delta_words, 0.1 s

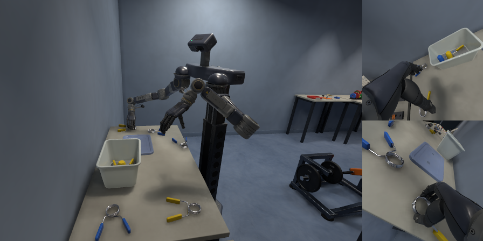R -389 670 1574, 0 100 0, 21 0 -98, 49, tips 16 15 124, 21 78 126, 3 80 125, -12 74 122, -28 76 109. L -19 362 867, 0 100 0, 88 0 48, 96, tips 15 12 123, 21 -106 124, 4 -106 125, -13 -107 122, -28 -104 102. Base. Camera 685, 2 35 94, 100 -6 0

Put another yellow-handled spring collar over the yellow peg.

R right 0 tipaway 0 close 15t502537490i499476494m501485497r500496499l500498500 L right 0 tipaway 0 B500500500
